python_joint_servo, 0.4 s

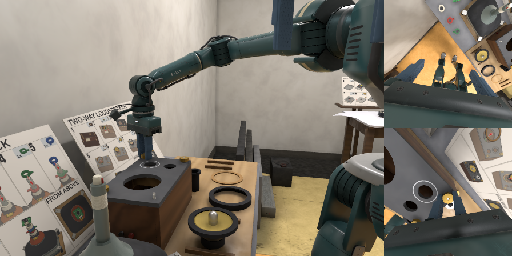R joints 79 67 -99 80 -91 70 169, 466 -465 148, 0 0 -100, 41 -91 0, 23. L joints 111 34 -84 104 -69 102 -107, 402 114 444, 0 0 -100, 0 -100 0, 110. Torso joints 488. Base. Camera 630 328 417, -36 -90 -23, -93 38 -1
right.servo_j([1.385, 1.178, -1.728, 1.391, -1.582, 1.229, 2.943])
right.gripper.move(0.023)
left.servo_j([1.934, 0.598, -1.465, 1.818, -1.197, 1.788, -1.862])
left.gripper.move(0.110)
torso.move(0.488)
base.move(0.000, 0.000, 0.000)

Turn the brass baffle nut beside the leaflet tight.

right.servo_j([1.385, 1.179, -1.728, 1.391, -1.582, 1.229, 2.942])
right.gripper.move(0.038)
